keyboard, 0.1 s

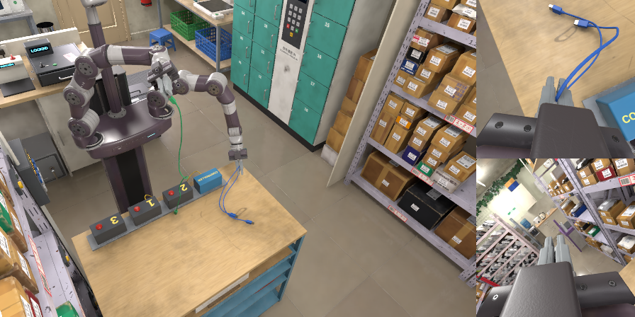R -196 573 873, 26 4 -97, -86 47 -21, 7. L 79 1235 1158, 17 80 -57, -98 19 -3, 7. Base. Camera 1358, 4 70 71, 100 -5 0

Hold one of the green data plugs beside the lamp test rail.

R> r14 w3 k1 j2 x7 L> a5 f12 w15 i1 q2 j1 x7
